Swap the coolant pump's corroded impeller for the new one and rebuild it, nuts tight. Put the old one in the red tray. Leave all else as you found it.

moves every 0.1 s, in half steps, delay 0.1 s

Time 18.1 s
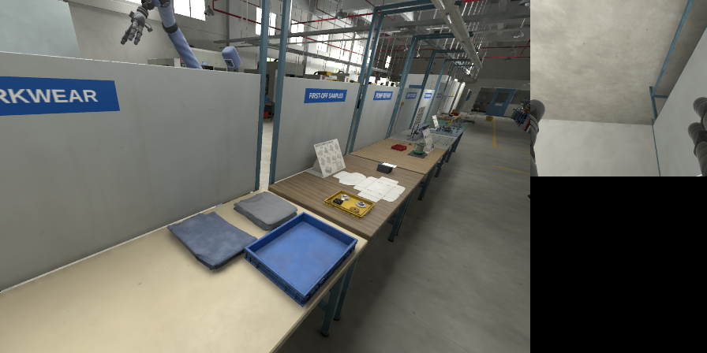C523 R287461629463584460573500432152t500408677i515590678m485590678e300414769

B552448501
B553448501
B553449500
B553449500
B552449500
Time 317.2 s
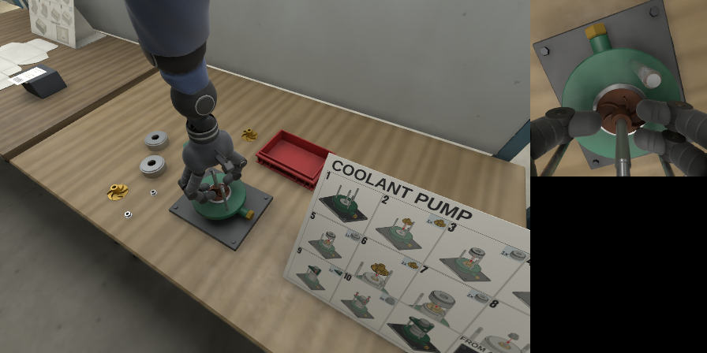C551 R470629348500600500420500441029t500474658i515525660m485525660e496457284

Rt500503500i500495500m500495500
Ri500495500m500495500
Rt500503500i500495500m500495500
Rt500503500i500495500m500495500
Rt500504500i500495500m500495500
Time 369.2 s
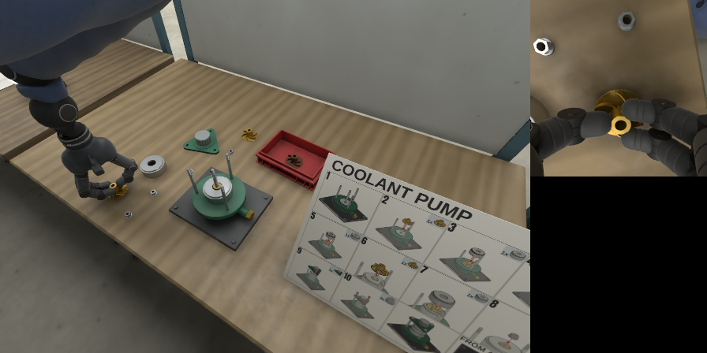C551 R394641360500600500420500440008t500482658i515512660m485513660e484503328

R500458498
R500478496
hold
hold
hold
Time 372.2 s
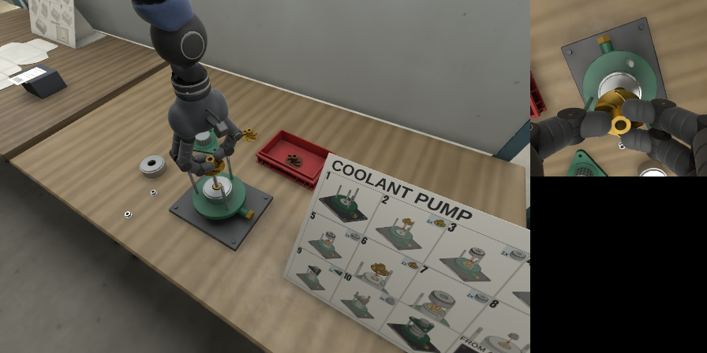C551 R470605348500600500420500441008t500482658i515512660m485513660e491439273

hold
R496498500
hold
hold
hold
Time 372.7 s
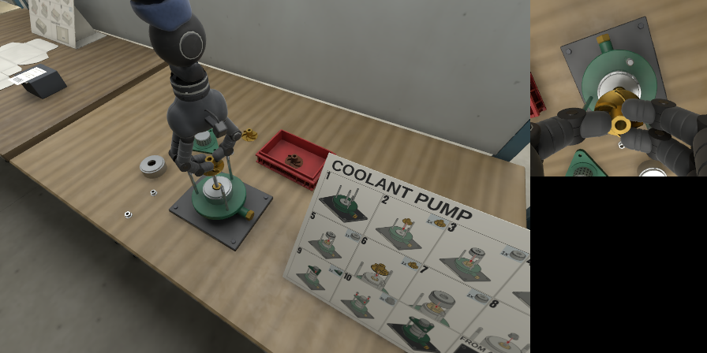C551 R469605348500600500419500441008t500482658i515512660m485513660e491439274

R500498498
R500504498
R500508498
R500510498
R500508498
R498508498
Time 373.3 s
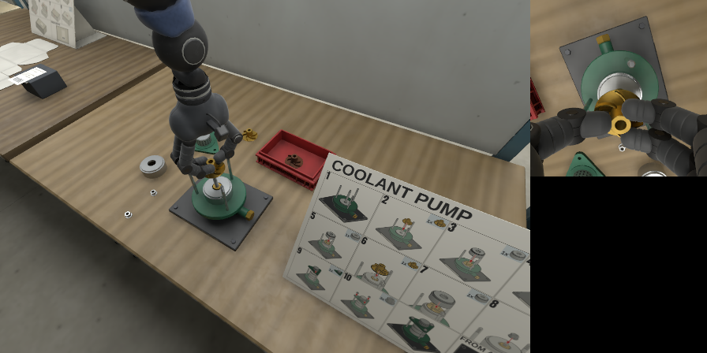C551 R470608348500600500420500441008t500482658i515512660m485513660e491440275

R498508500
R498508500
R498508500
R498508498
R498508498t500502499i500496498m500496498
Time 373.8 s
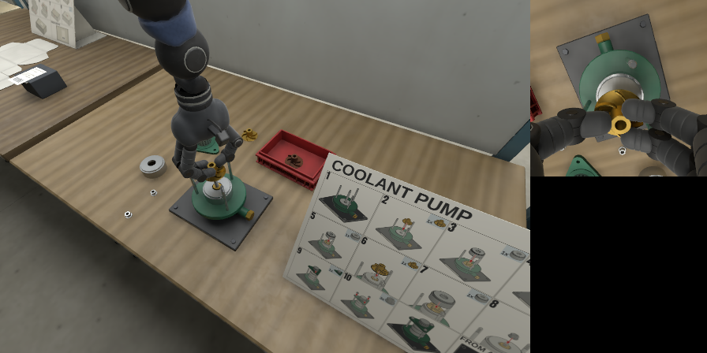C551 R470610348500600500420500441008t500482658i515512660m485513660e492442276

R500508498
hold
hold
hold
R500518498502498498500
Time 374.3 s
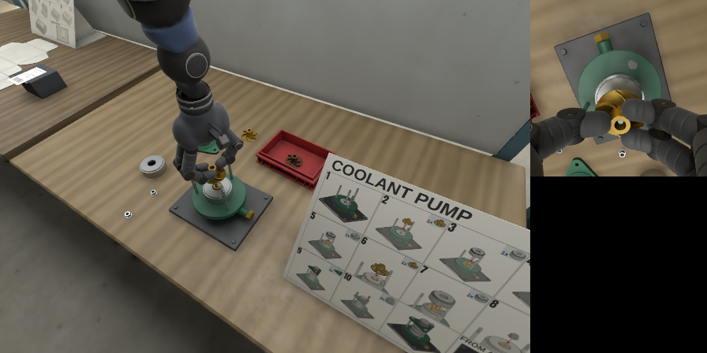C551 R470612348500600500420500441008t500482658i515512660m485513660e492443278

R500538498
R500544500
R500532500
R500516498
hold
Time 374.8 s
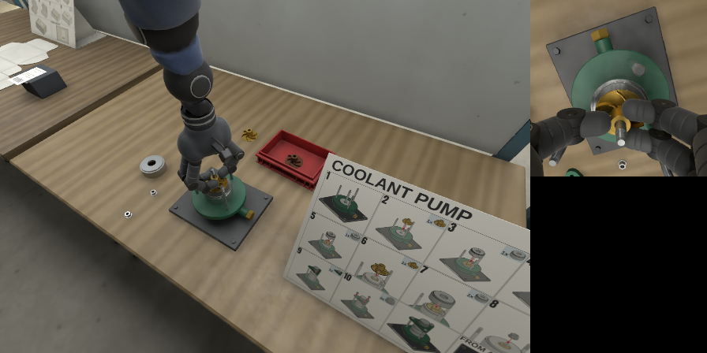C551 R470621348500600500420500440008t500482658i515512660m485513660e494449282

R500496498
hold
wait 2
R500498498
R500502498
R500506498
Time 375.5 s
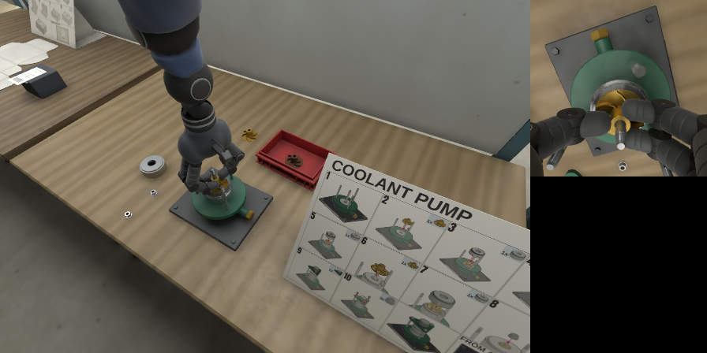C551 R470621348500600500420500440008t500482658i515512660m485513660e494449282

R500508498
R500510498500502500500
hold
R500494498500500500500
hold
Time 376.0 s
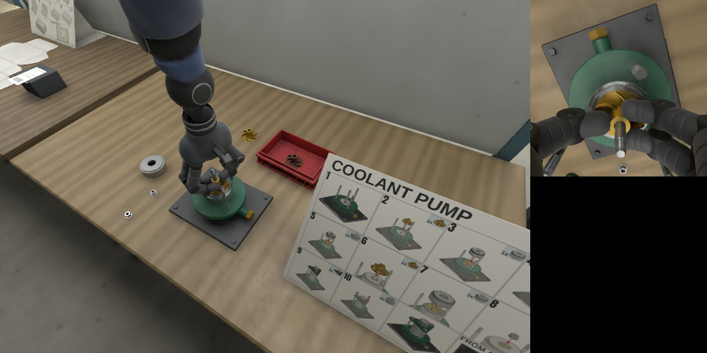C551 R470623348500600500420500441008t500482658i515512659m485513660e494450284

R500496498
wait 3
Rt500501500i500498499m500498499
Rt500500499i500499500m500499500
Rt500498500i500502500m500502500
Rt500497500i500503500m500503500
Rt500496500i500504500m500504500
Rt500493500i500511500m500509500
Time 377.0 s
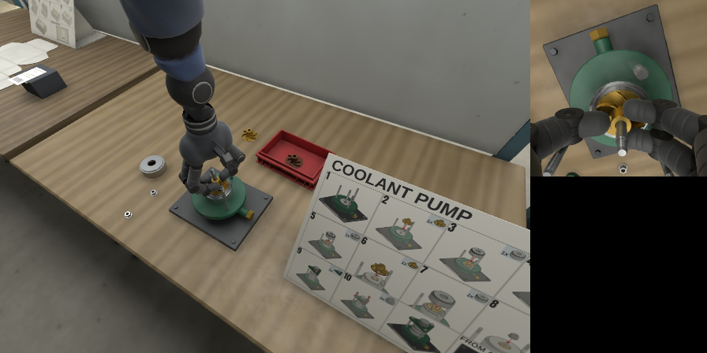C551 R470623348500600500420500440013t500479658i515514660m485516660e494450283

Rt500486501i500519500m500518499
Rt500484506i500523509m500523508
Rt500481515i500520516m500520516
Rt500480516i500521516m500521516
Rt500487510i500513509
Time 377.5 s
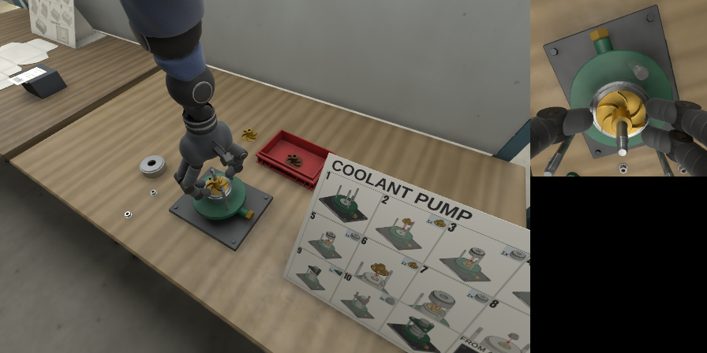C551 R470623348500600500420500440056t500460666i515539669m485539669e494449283

Rm500507503
hold
hold
Rt500499500
hold
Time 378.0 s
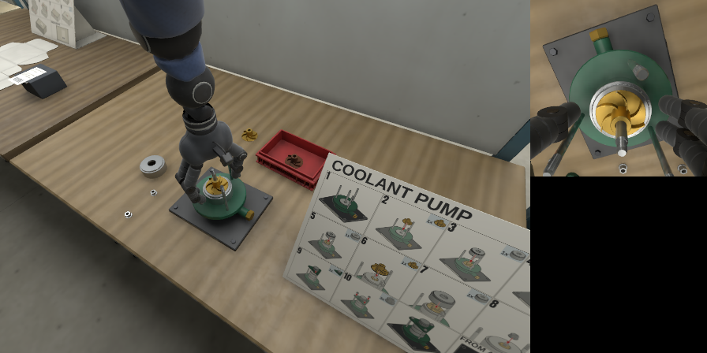C551 R470623348500600500420500440084t500447676i515552678m485553678e494450283

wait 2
R498484500
R498460500
R498432498
R498408496
R512406501
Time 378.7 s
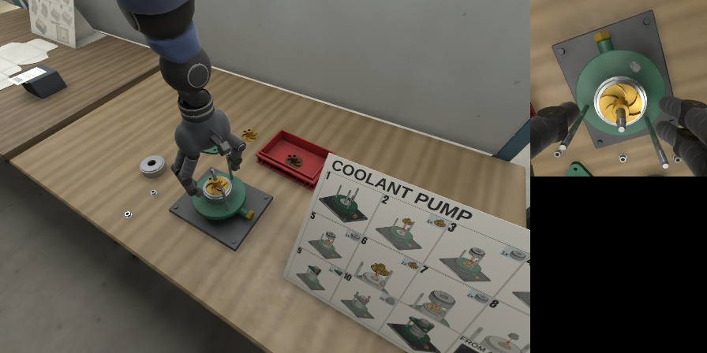C551 R470611348500600501420501440084t500446677i515552678m485553678e492441277

R535418511
R560446525
R583474536
R595494539
R597500539
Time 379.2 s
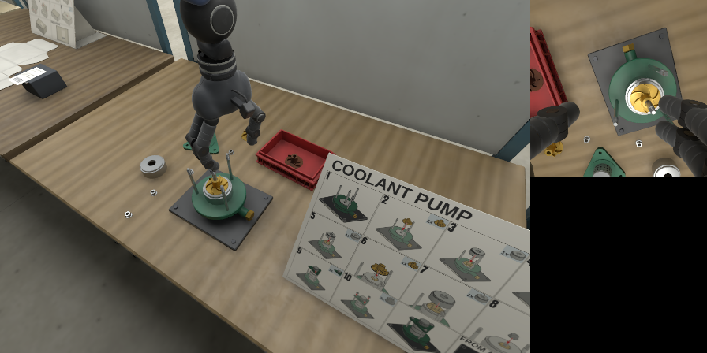C551 R484599354500600500420500440084t500446677i515552678m485553678e489435272

R595502537
R595506537
R593514537
R591524536
R589532536
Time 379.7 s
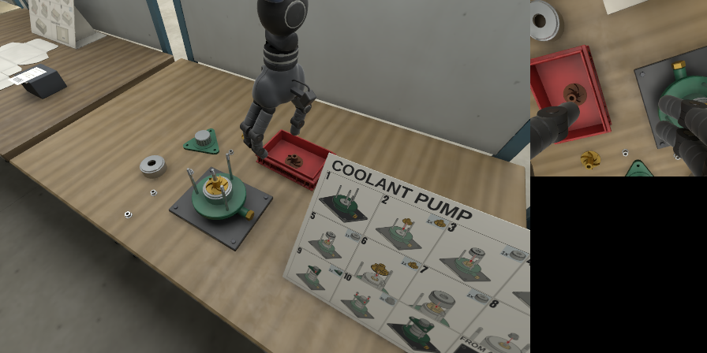C551 R509602364499600500420499440084t500446677i515552678m485553678e490441278

R589538534
R589540532
R588540528e516570548
R589542514e516570542
R591544498e517568536
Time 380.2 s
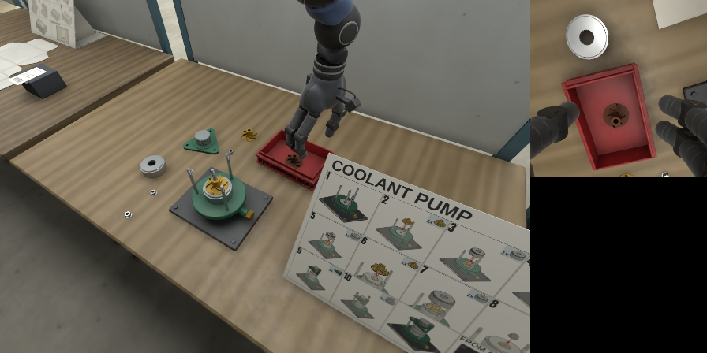C551 R535614373499600500420499440084t500446677i515552678m485553678e494457291

R584544479e518562526
R574544460
R556546455
R537548465
R520546480
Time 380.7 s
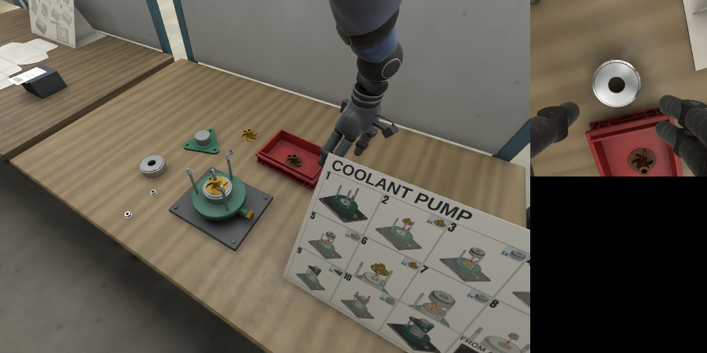C551 R552625366499600500420499440084t500446677i515552678m485553678e498465293

R509538489
R502524496
R498510498
hold
hold
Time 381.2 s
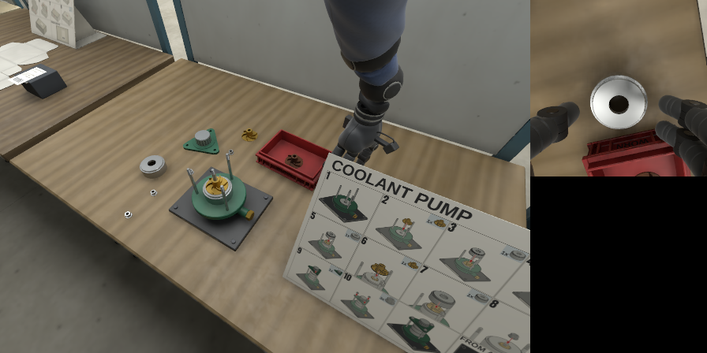C551 R554633364500600500420500440084t500446677i515552678m485553678e499471294

hold
R500518496
R503536494
R500542496
R500532500
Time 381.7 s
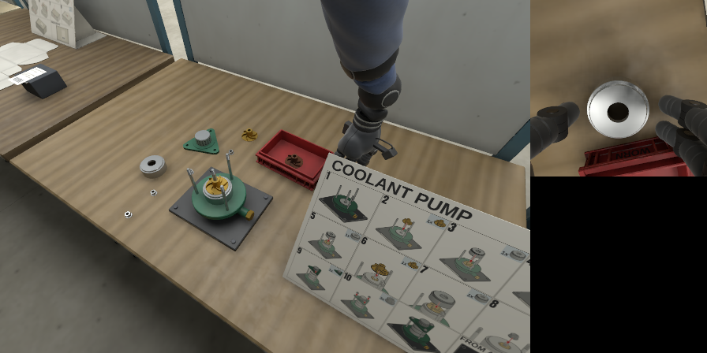C551 R555638364500600500420500440084t500446677i515552678m485553678e500474295

R496516498
hold
hold
R498496498
Rt500504500i500496500m500496500
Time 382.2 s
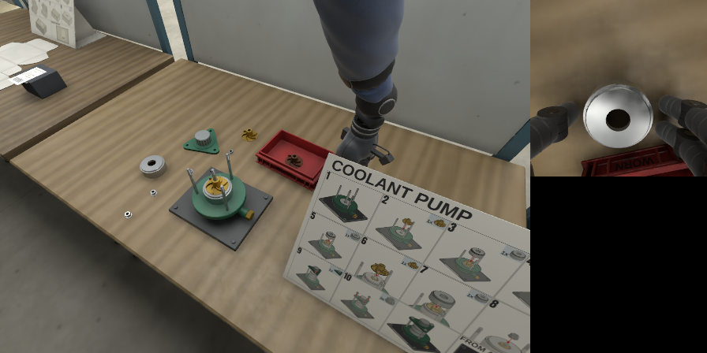C551 R555641363500600500420500441084t500446677i515552678m485553678e500477296

Rt500505500i500495500m500495500
Rt500505500i500495500m500495500
Rt500505497i500495497m500495498
Rt500505495i500495495m500495496
Rt500505493i500495493m500494493
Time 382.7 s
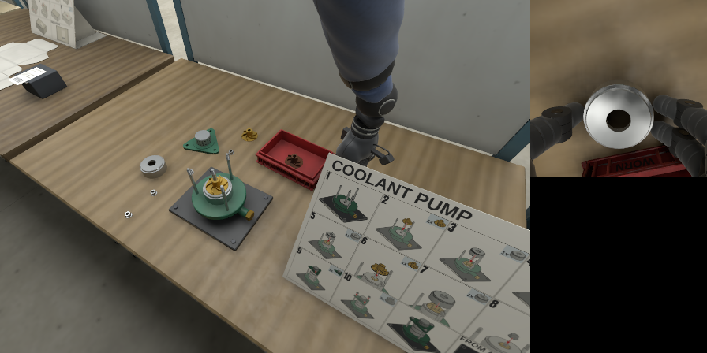C551 R555641364500600500420500441069t500453674i515544675m485545676e500477296

Rt500499501i500496492m500495492
Rt500504500i500498501m500499501
Rt500513499i500494503m500495503
Rt500521495i500490502m500490502
R498496498t500520495i500486499m500486499
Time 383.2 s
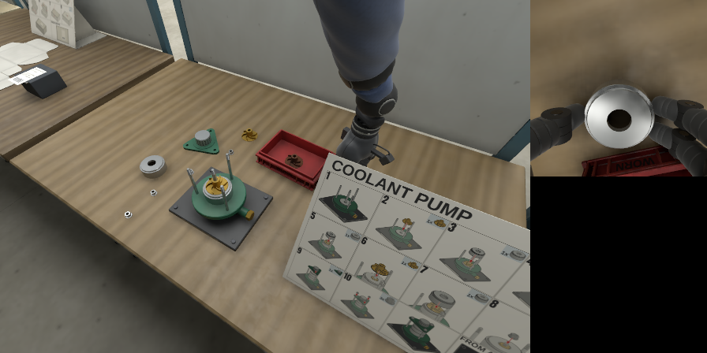C551 R555641364500600500420500441065t500456673i515543674m485543674e500477296

R498484498i500485497m500486497
R498470500
R498456498500500498500
R498450496t500519495
R498464498
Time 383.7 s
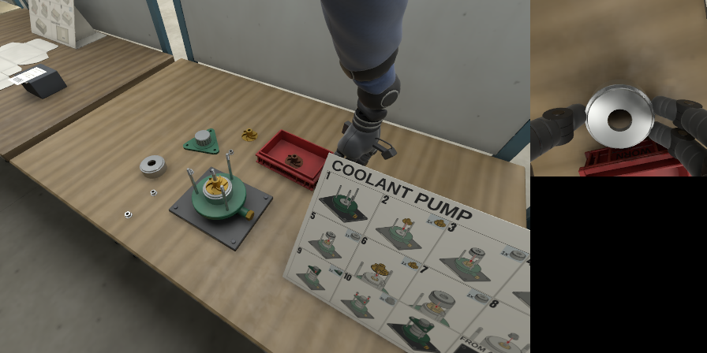C551 R555634363501600500420501440064t500456673i515543674m485543674e499472294

hold
R498496500
hold
R498490500
R494470501
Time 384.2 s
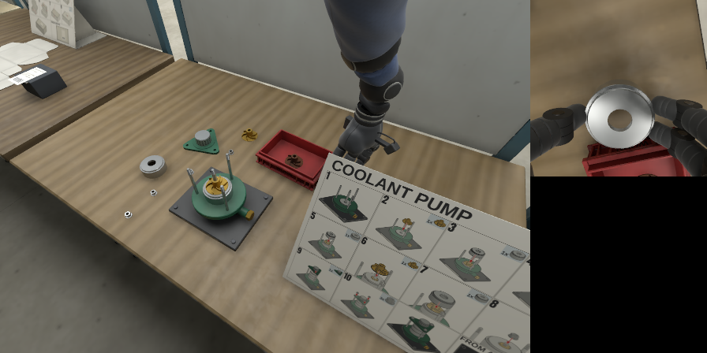C551 R555633364500600500420500440064t500456673i515543674m485543674e499470294

R485446509
R466434525e491482505
R446432541e487482513
R426440542e485480513
R413446530e488478505
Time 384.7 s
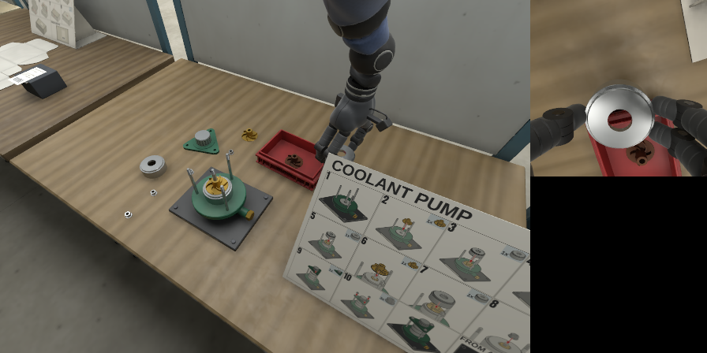C551 R547620370501600500420501440064t500456673i515543674m485543674e497463292

R405450509e488470495
R405450489500500502500
R406450473
R407452465
R405456461
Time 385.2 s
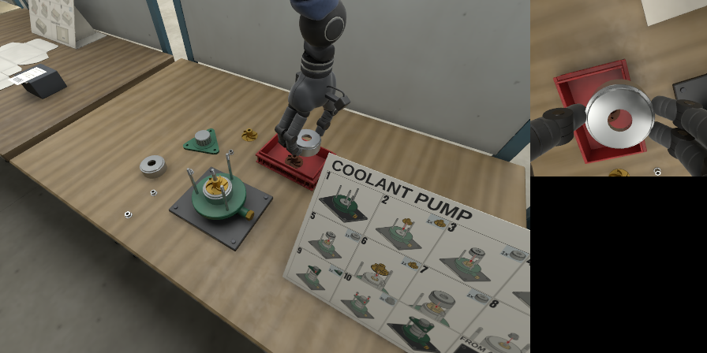C551 R523608369501600501420501440064t500456673i515543674m485543674e493450286

R405458461
R405466459
R401472459
R399482459
R399490459
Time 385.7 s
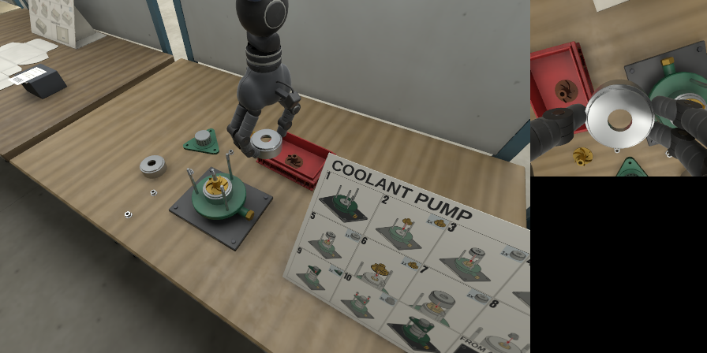C551 R498599359501600501420501440064t500456673i515543674m485543674e490438275

R401496459
R405498461e505504494
R419498467
R434500472
R456508480
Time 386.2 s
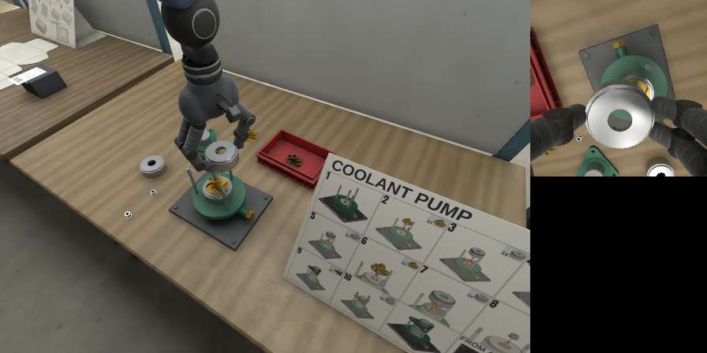C551 R474599350501600501420501440064t500456673i515543674m485543674e489435271

R471514487
R487510493
R494502497
R498496498500500502500
hold
